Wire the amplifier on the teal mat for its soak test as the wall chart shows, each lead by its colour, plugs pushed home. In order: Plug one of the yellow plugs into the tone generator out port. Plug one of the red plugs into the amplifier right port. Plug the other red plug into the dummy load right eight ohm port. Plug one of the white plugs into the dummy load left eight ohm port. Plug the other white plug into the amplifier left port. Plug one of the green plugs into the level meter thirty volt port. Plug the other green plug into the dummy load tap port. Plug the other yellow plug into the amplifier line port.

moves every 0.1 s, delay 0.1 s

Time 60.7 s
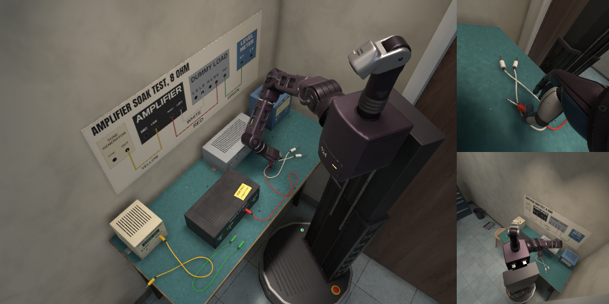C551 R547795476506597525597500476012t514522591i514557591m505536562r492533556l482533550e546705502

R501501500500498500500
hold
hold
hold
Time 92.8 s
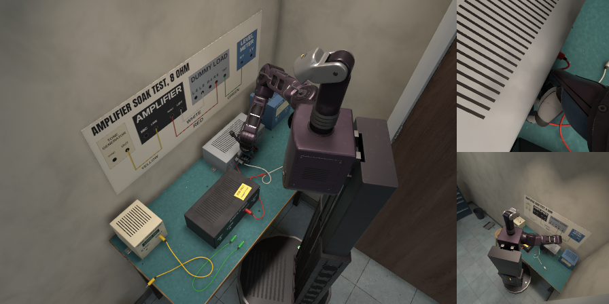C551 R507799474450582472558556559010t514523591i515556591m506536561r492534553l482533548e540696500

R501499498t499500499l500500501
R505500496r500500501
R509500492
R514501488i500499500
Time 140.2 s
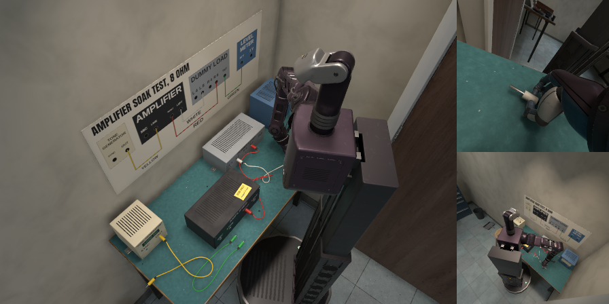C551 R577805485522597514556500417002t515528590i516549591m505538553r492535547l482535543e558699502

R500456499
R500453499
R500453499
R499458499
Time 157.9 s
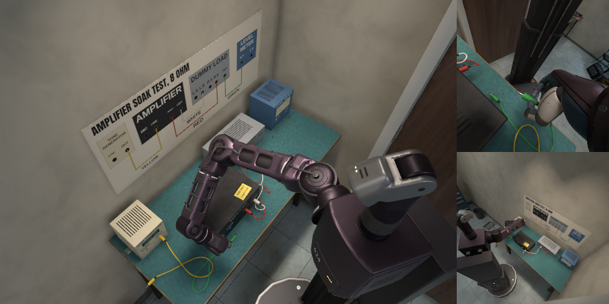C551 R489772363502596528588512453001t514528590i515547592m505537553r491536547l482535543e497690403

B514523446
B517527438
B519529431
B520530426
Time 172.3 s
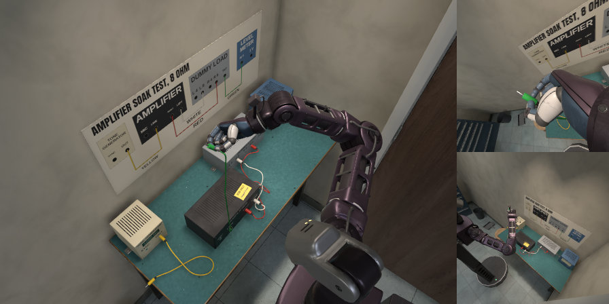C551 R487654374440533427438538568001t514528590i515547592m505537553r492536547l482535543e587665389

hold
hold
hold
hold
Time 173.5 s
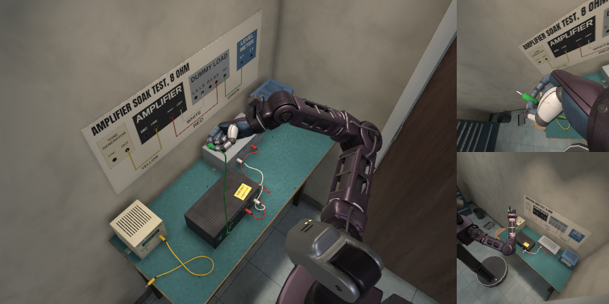C551 R487654374440533427438538568001t514528590i515547592m505537553r492536547l482535543e587665389

hold
hold
hold
R499496498
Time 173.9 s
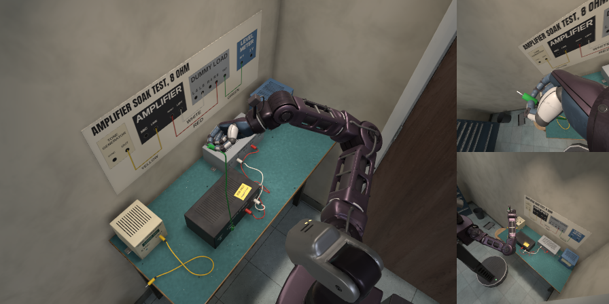C551 R487654374440533427438538568001t514528590i515547592m505537553r492536547l482535543e587665389

R499491498
R499485498
R500482499
R500479499
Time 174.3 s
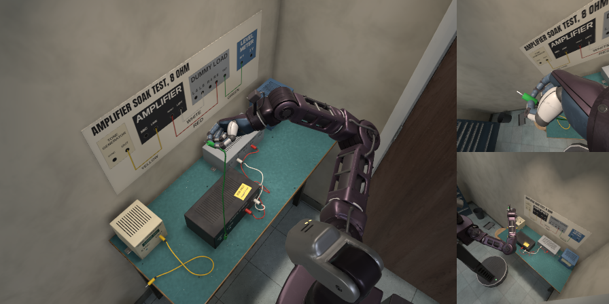C551 R487650374440533427438538568001t514528590i515547592m505537553r492536547l482535543e586664390

R499480499
R499482499
R499487498
R499493498
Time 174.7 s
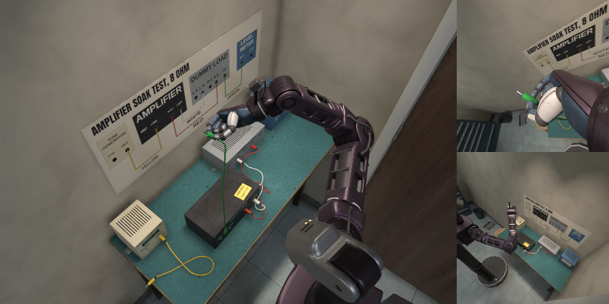C551 R487642374440533427438538568001t514528590i515547592m505537553r492536547l482535543e582662391

hold
hold
hold
hold
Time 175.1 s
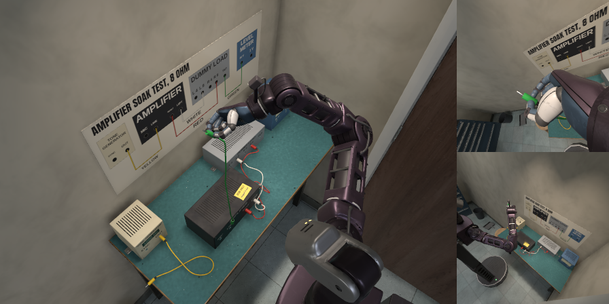C551 R487641374440533427438538568001t514528590i515547592m505537553r492536547l482535543e581661392

B503496497
B509490492
B515481486
B522473481
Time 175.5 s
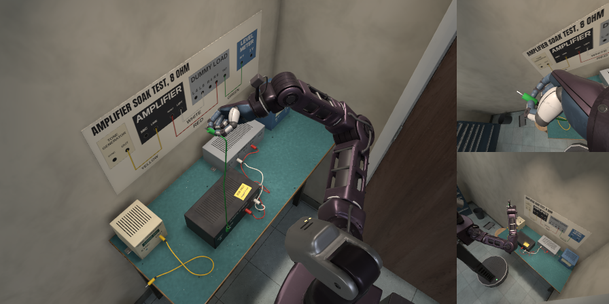C551 R489641377439533428439538570001t514528590i515547592m505537553r492536547l482535543e582661393

B527465476
B532459471
B536453467
B539450464
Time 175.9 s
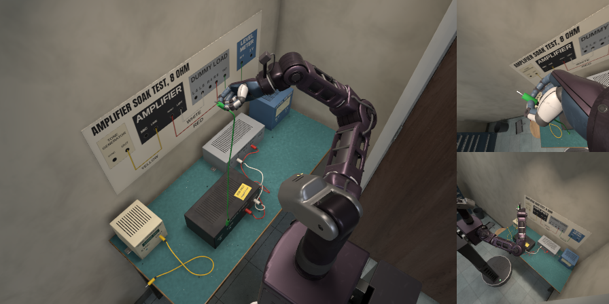C551 R495641402434533433444538574001t514528590i515547592m505537553r492536547l482535543e588661408

B541447463
B543444461
B543444461
B541446462
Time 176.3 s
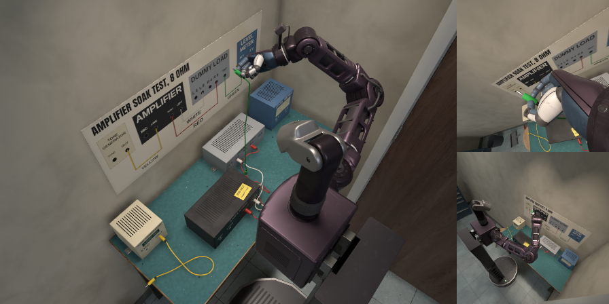C551 R509641441426533442454538580001t514528590i515547592m505537553r492536547l482535543e604661437

B539448463
B537452466
B533458470
B528464474
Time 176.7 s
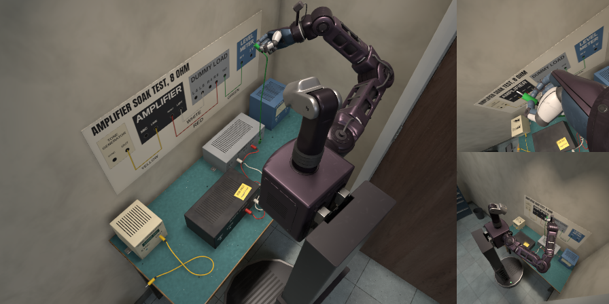C551 R524641469420533449462538584001t514528590i515547592m505537553r492536547l482535543e618661456

B523471479
B517479485
B510488492
hold
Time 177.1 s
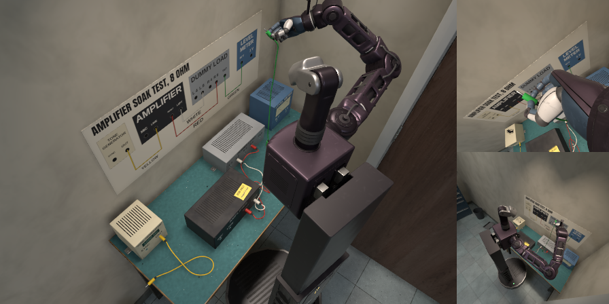C551 R532641482418533453466539586001t514528590i515547592m505537553r492536547l482535543e624661464

hold
R499499496
hold
hold
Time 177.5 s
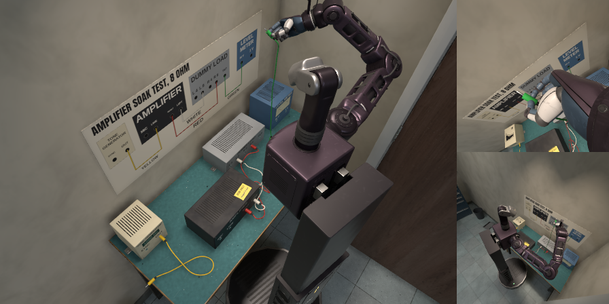C551 R531641481418533453466538586001t514528590i515547592m505537553r492536547l482535543e625661465

hold
hold
hold
hold
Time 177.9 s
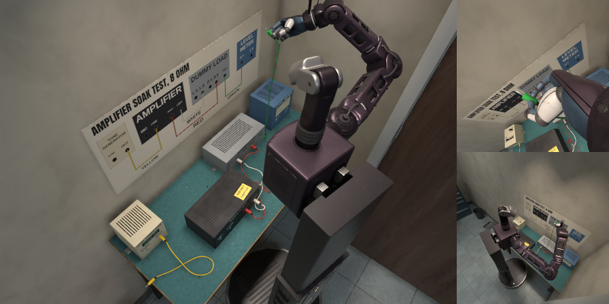C551 R532641482418533453466538586001t514528590i515547592m505537553r492536547l482535543e625661465

hold
hold
R502501502500501500500
R503501504
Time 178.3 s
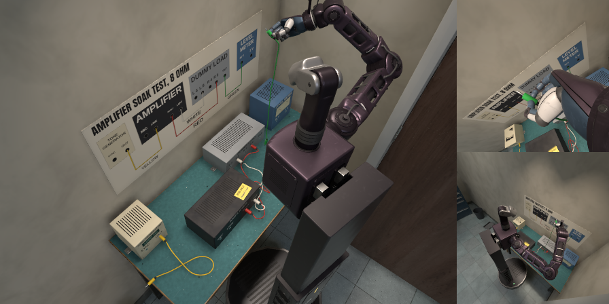C551 R532641482418533453466538586001t514528590i515547592m505537553r492536547l482535543e625661465

R506502507500502500500t503516492
R509503510500504500500
R512504513500505500500
R513505514500505499500
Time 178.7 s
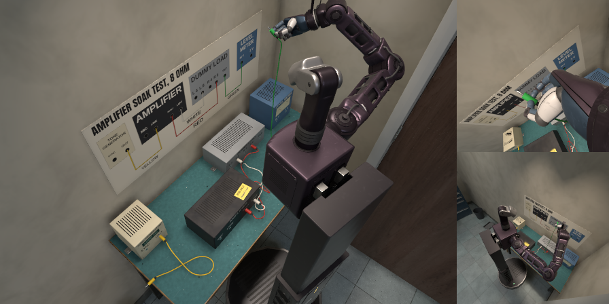C551 R536643487416533457470538587001t515528590i515547592m505537553r492536547l482535543e628663463

R513505515500505499500
R513505515500505500500
R513504514501505500500
R513505515501505500500
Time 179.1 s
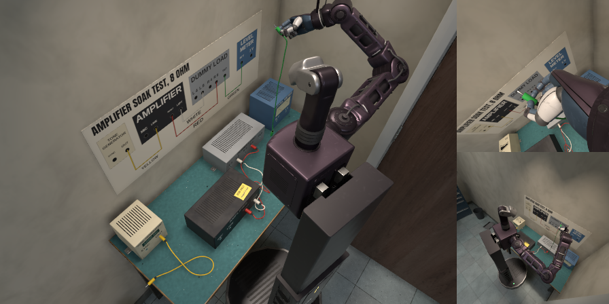C551 R541645492414533462476538589001t515528591i515547592m505537553r492536547l482535543e630663461

R513505515500505499500
R513505515500505499500
R513504515500505500500
R513504515500505500500
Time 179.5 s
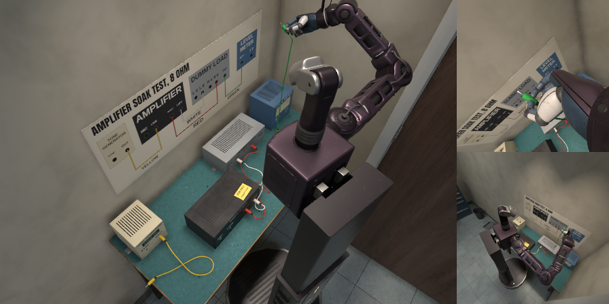C551 R547647500411533469483538591001t515528591i515547592m505537553r492536547l482535543e633665458

R512504514500505500500
R511504512500504499500
R508503508500503499500
R505502505500502500500
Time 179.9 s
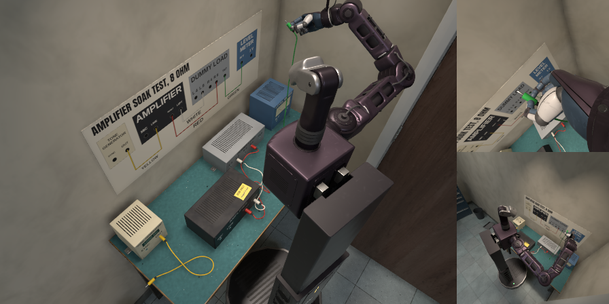C551 R552648505410534474488538591001t515528591i515547592m505537553r492536547l482535543e634665457

R501501502
hold
hold
hold
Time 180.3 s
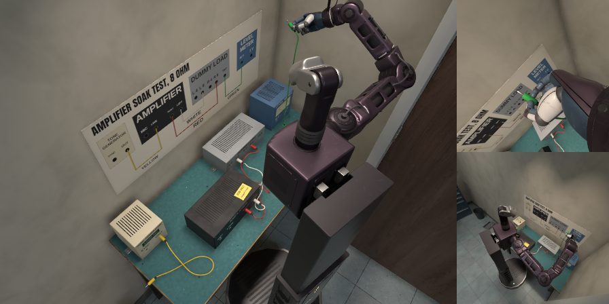C551 R553649506409533475489538592001t515528591i515547592m505537553r492536547l482535543e634665456

R499501499
R499506499e500507500
R499515499e500516500
R499523499e500523499
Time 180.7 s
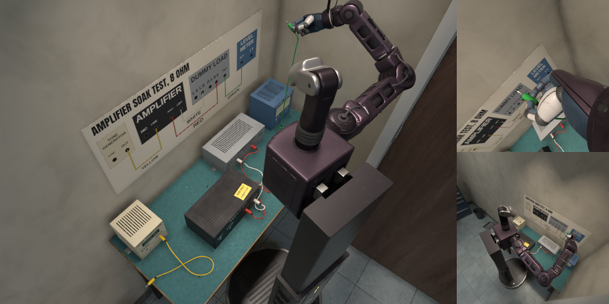C551 R553652506409533475489538592001t515528591i515547592m505537553r492536547l482535543e634668456

R499528500e502525498
R499528499e502525498
R499525499e501524499
R499522499e500523500
